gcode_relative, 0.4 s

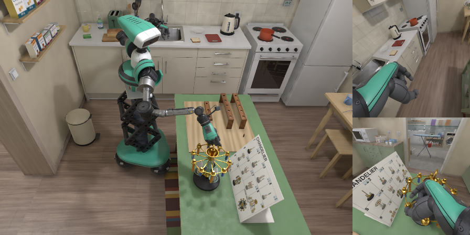R 326 -784 261, 55 -14 -82, -26 -97 -1, 15, tips 15 26 124, 15 69 125, 6 43 74, -10 40 66, -21 39 60. L 327 405 380, 13 -23 -97, -87 -50 0, 16, tips 15 -25 124, 15 -69 126, 6 -43 74, -10 -40 66, -22 -39 59. Base. Camera -218 -1558 1278, 24 69 -68, 95 -29 4

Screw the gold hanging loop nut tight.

T1 G91 G1 X-4.6 Y2.7 Z11.7 A0.0 B0.0 C0.0 S15.5
T2 G91 G1 X0.0 Y0.0 Z0.0 A0.0 B0.0 C0.0 S16.2
